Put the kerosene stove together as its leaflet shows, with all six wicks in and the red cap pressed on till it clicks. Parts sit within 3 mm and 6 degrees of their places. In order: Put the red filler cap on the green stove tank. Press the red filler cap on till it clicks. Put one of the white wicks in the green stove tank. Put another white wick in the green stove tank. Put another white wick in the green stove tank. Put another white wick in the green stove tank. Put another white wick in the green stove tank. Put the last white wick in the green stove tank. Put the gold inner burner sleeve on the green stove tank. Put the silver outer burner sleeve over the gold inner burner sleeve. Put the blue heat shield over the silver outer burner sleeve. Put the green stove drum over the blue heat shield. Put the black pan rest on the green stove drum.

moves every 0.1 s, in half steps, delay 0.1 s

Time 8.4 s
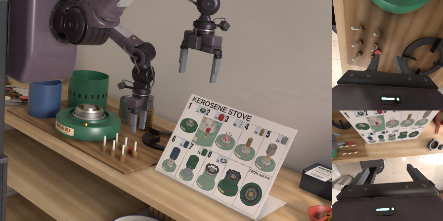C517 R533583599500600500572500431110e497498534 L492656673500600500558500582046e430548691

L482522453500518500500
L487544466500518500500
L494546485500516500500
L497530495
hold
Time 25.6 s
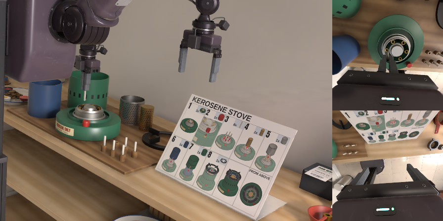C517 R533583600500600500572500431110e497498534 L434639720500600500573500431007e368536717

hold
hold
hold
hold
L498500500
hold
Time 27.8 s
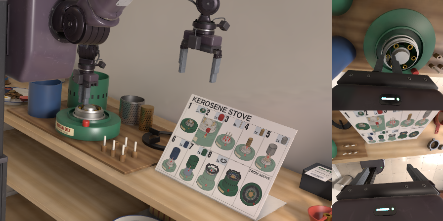C517 R533583599500600500572500431110e497498534 L434652720499600499573500431022e371544718

hold
hold
hold
hold
hold
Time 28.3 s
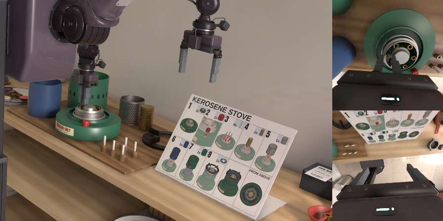C517 R533583599500600500572500431110e497498534 L434652720499600499573500431022e371544718

hold
L498478498
L501460496
L509460481500502498500
L518472460500506498500
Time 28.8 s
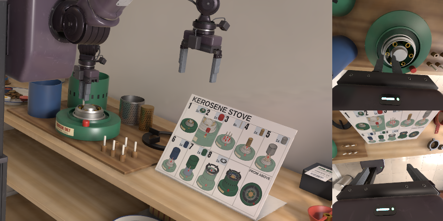C517 R533583599500600500572500431110e497498534 L435646720499600499573500431022e370542718

L532486434500508500500
L542498415502510500500
L548506408500510500500e572502494
L548510406500512500500e576504491
L548512408500512500500e581510485
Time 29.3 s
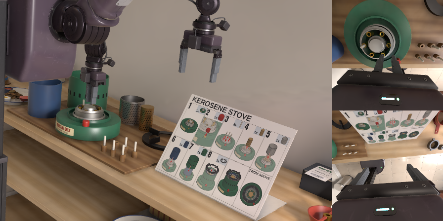C517 R533583599500600500572500431110e497498534 L445645700499600499566500425022e380541717

L544514407500510500500e579516481
L543518409500510498500e580518475
L543524411500512498500
L543532413500512500500
L540542421498510500500
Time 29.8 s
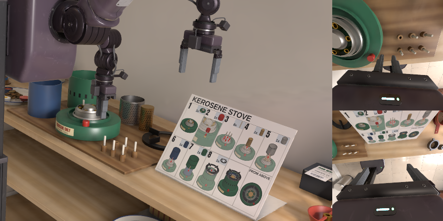C517 R533583599500600500572500431110e497498534 L460652672499600500557501418022e407547709

L528550443498508498500
L515556468500508498500
L504554486
L499544496
L498522500
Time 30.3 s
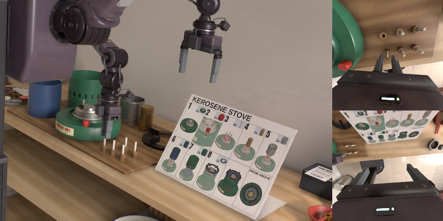C517 R533583599500600500572500431110e497498534 L465666664500600500552500415022e416557703

L498506500
hold
hold
hold
L496498501
hold
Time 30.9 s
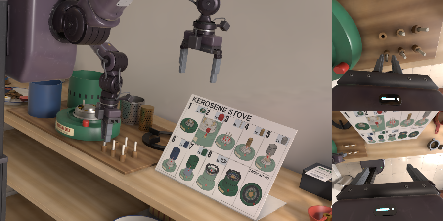C517 R534583599500600500572500431110e497498534 L465667664500600500552500415022e416558703

hold
hold
L496498501
L494498501500500500485
L494498501
hold
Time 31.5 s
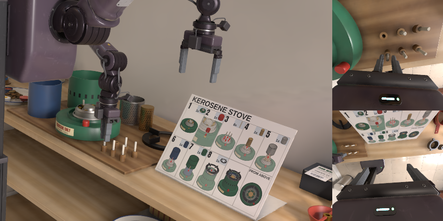C517 R534583599500600500572500431110e497498534 L464666664500600500552500415022e416557704

hold
hold
hold
L498496500
L498474500
